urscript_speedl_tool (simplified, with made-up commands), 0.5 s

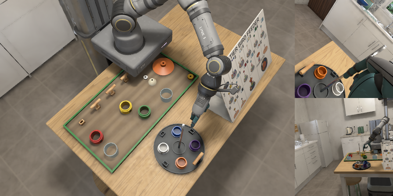R 138 802 337, 5 100 -6, -65 -1 -76, 46, tips 13 -1 104, 13 80 105, 5 36 62. Base. Camera 1001, -6 88 47, 100 7 0

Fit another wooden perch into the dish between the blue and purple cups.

speedl(in_tool([-0.197, -0.106, -0.048, 0.01, -0.38, -0.01]), a=5)
rq_move(109)
set_thumb([0.000, 0.000, 0.000])
set_index([0.000, 0.000, 0.000])
set_middle([0.000, 0.000, 0.000])
set_base([0.000, 0.000, 0.000])
